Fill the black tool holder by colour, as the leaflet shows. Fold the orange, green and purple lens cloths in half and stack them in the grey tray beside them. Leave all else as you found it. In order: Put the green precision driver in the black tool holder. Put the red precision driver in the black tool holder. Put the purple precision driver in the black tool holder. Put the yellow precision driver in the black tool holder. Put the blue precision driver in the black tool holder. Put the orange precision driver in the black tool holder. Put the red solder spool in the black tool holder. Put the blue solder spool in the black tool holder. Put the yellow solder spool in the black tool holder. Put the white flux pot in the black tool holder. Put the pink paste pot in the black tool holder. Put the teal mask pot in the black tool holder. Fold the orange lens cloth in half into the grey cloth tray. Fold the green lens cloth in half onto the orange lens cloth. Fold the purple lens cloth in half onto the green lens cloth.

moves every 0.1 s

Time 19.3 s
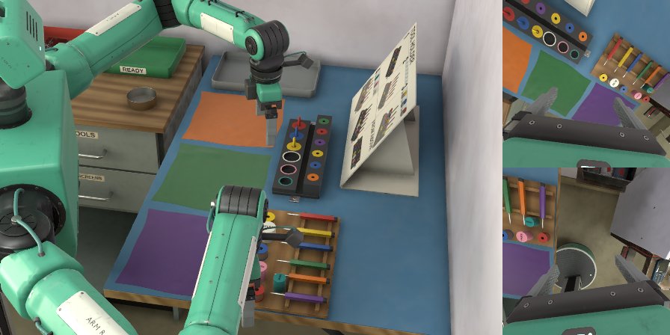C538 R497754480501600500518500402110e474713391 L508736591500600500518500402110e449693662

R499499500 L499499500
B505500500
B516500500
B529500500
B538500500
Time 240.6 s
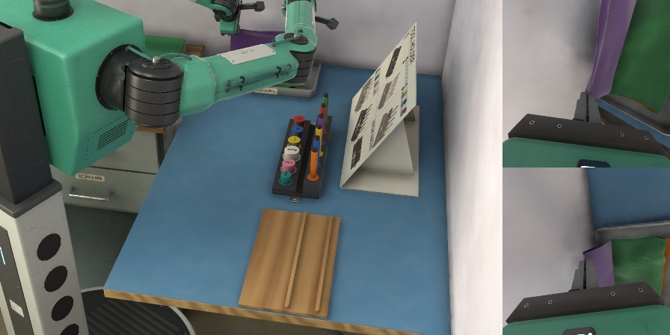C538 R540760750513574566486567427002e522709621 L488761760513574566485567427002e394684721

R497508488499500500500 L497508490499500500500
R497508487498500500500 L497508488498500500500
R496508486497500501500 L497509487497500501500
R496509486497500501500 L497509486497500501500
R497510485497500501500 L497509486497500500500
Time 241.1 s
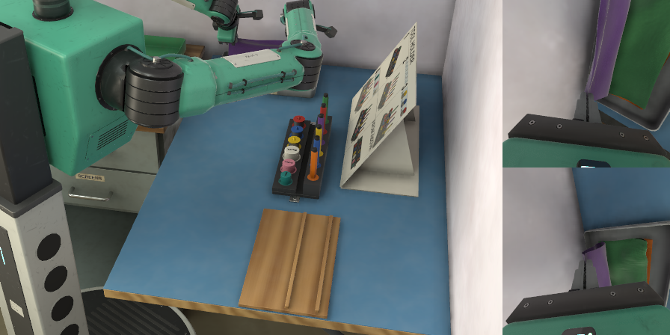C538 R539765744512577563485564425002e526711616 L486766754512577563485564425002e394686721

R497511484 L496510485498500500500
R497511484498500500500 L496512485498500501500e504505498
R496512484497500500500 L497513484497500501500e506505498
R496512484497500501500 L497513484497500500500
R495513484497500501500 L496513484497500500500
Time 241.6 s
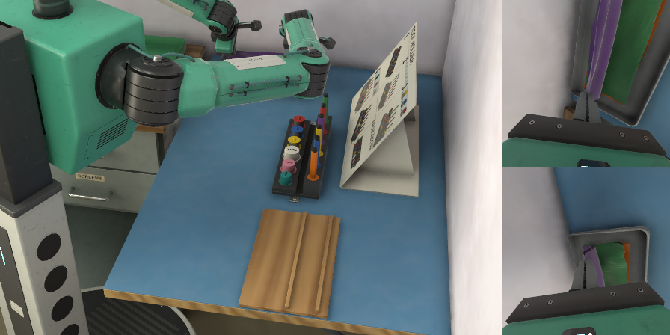C538 R537772736511580559484560422002e530713611 L485773747512580559484560422002e394689721

R496513485497500500500 L496512485
R497512486498500500500 L496512486498500501500
R497511486498500501500 L497512486498500501500
R497510487498500501500 L497510488498500500500
R497509488498500500500 L497508489498500500500
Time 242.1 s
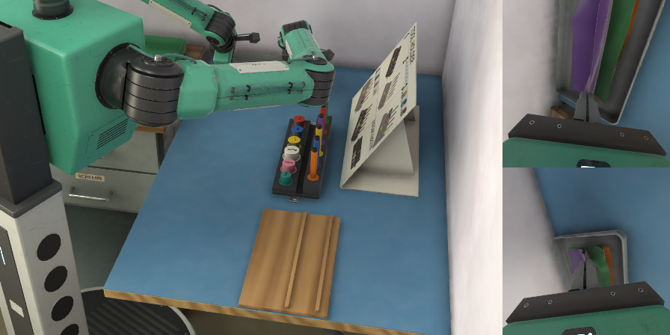C538 R536779729511582555484557419002e532715607 L483779739511582556484557419002e395692721

R496508490498500500500 L497508490498500500500
R497507491 L498507491
R498505493499500500500 L498505493499500500500
R499502495 L498503495
hold
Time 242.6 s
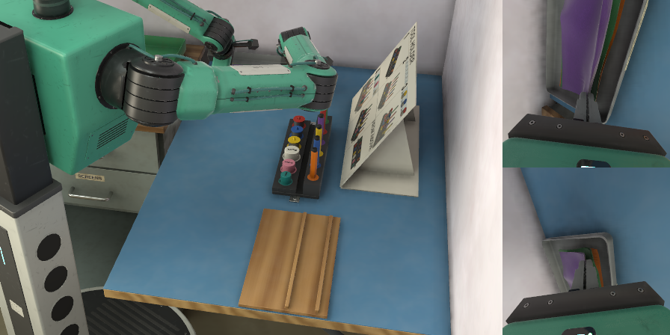C538 R535782725511584553484555418002e533716604 L483783736511584554484555418002e395695721

hold
hold
hold
hold
R499499500
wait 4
R499499497501500500500 L499499497501500500500
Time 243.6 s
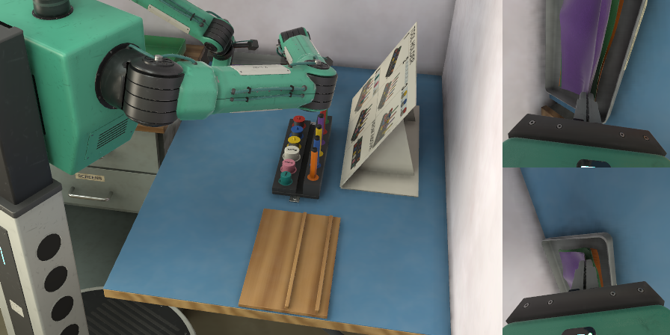C538 R535783725511584553484555418002e533716604 L483783736511584554484555418002e395695721

R499499495502500500500 L499499496502500500500e505499498
R499498494502500500500 L499499495502500500500e505499498
R498498496502500500500 L499498495e505501498
R499498497 L498498497501499500500e504500498
L498500498e504502498
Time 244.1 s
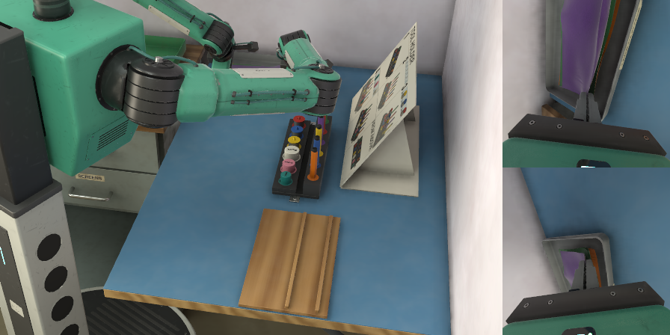C538 R535782724511582556484557420002e535717601 L482783734511582556484557419002e396693720

hold
hold
hold
hold
R499498499500500499516 L499498499500501499516
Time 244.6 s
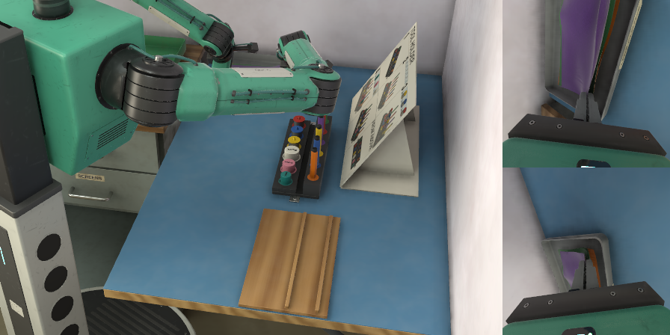C538 R535783723511582556484557419003e535717601 L482783734511582556484557419002e396694720

hold
L499499500501500500500
hold
hold
hold
hold
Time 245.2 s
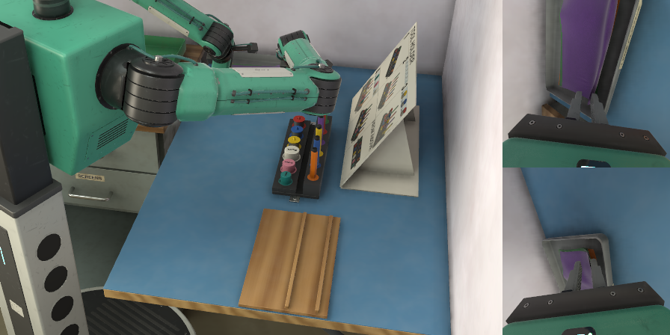C538 R535782723511582556484557419018e535717601 L482783734511582557484558420018e396694720

R498498498 L499497498
R498496497 L499496497
R499492495 L499493495
R498489493 L498490493499500500500
R497485492499500500500 L497485492498500500500
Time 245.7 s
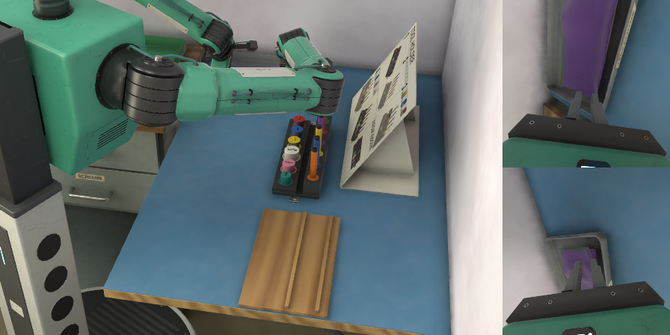C538 R534779721511582556484557419018e536716600 L482780731511582556484557419018e396692721

R498482491497500501507 L497481491497500501507
R497477489495500501500 L497477489495500501500
R496474486493500502512 L496474487493500501506
R495473483493500502500 L494473486493500502500
R494476478493499501505 L493475484493500502505e496486501
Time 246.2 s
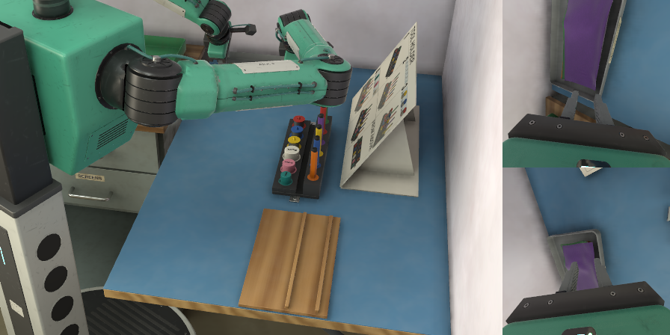C538 R533767714509588547483548414036e540708597 L480768725509588547483548414036e392686722

R491482470493499501500e509487487 L490481481493500501500e494488501
R489488463494500501505e511488481 L488486479494500501506
R487491459494500501500 L485489478495500501500
R486494456495500501506 L484491477495500501505
R486494456495500502500 L484491478495500501500
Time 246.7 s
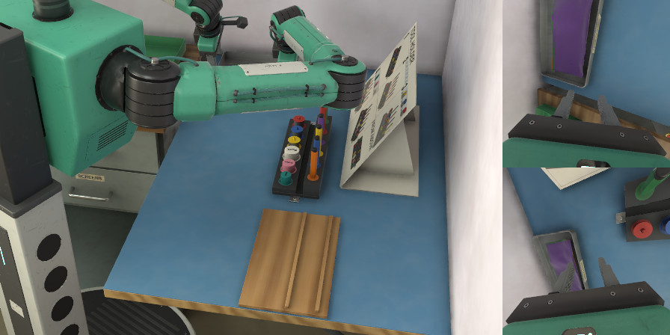C538 R527762694508592538482539410047e546703585 L473761714508592538482538409047e387681724

R486495455495500502505 L484492477495500501505
R486495456495500501500 L484492477496500501500
R486495456495500501505 L484492477496500501506e495495501
R486494456495500501500 L484491477495500501500
R486494455494500501506 L484491477495500501505
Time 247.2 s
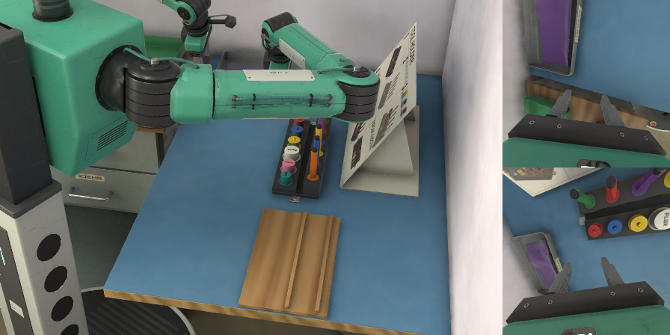C538 R520759671506595530482531407063e550700569 L465757702506595530481530407063e383678725

R485494455494500501500 L484492477495500501500
R485494456495500501505 L483492477495500502505
R486494456495500501500 L483492477495500501500
R486494456495500501505e502493473 L484492476495499501506
R486494456495500502500e501492472 L484492477495500501500
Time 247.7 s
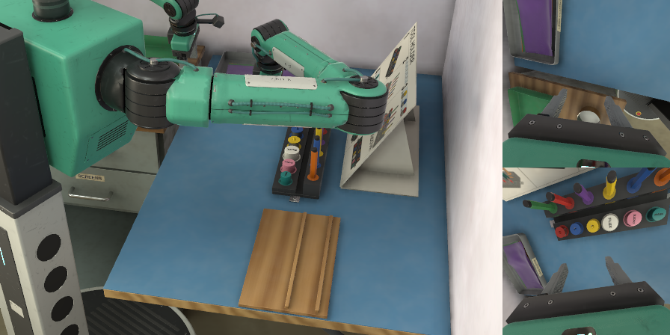C538 R513756647504598521482522404073e552697554 L457753689504598521481521404074e379678726

R486494456495500501506 L484491478495500501505
R487494459495500501500 L485492479496500501500e497495500
R488495463495500501500 L486493480496500501500
R491496472 L489494485497500501500
R493497482498500501500 L492496491498500501500
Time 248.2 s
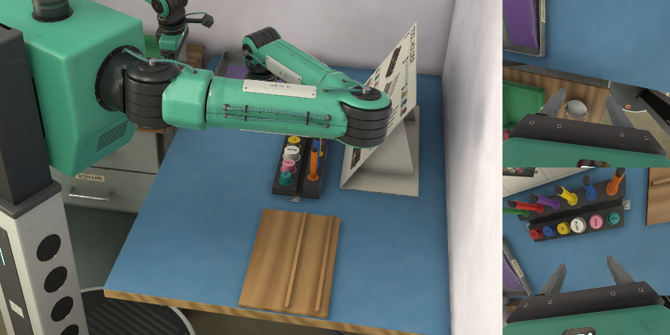C538 R508754628503599515481515403079e552695540 L451750680503599515481515403079e377676726

R496498492 L496498495
R498499498499500500500
L499500500
hold
hold
R499499499
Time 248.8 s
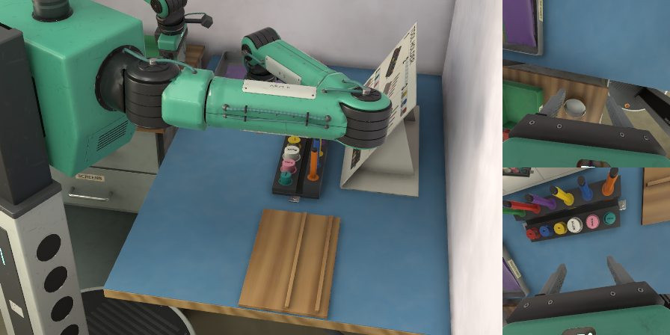C538 R507754627502599514481514403079e551695539 L450750679502599514481514403079e377676726

hold
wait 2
L498500500
hold
hold
L499499500
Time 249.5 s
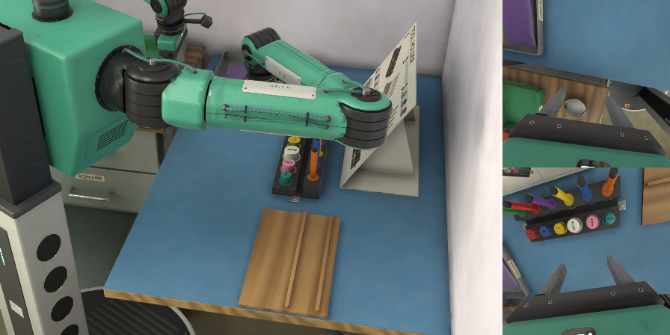C538 R507754627502599514481514403079e551695539 L450750679502599514481514403079e377676726

hold
hold
hold
hold
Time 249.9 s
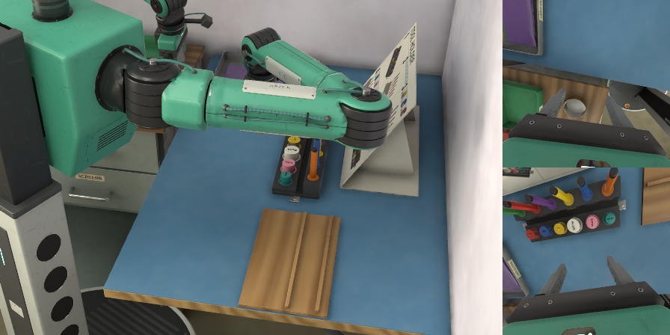C538 R507754627502599514481514403079e551695539 L450750679502599514481514403079e377676726

hold
hold
hold
hold
hold
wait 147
done
